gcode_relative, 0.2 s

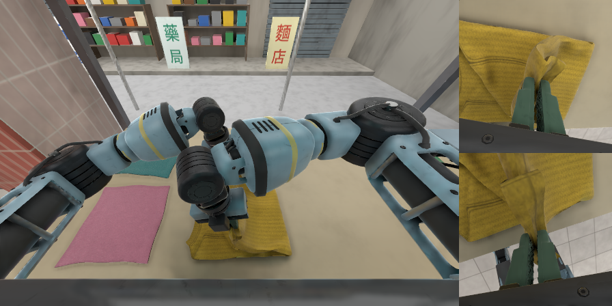R 305 -5 988, -1 -26 -97, 0 -97 26, 7. L 487 -2 986, -1 -26 -97, 0 -97 26, 5. Base. Head 0 45. Camera 154 0 1390, 71 0 -71, 0 -100 0

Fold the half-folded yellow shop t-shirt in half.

T1 G91 G1 X0.1 Y6.2 Z-10.1 A-0.9 B0.0 C0.0 S4.3
T2 G91 G1 X-0.1 Y5.2 Z-10.2 A-0.9 B0.0 C0.0 S0.0
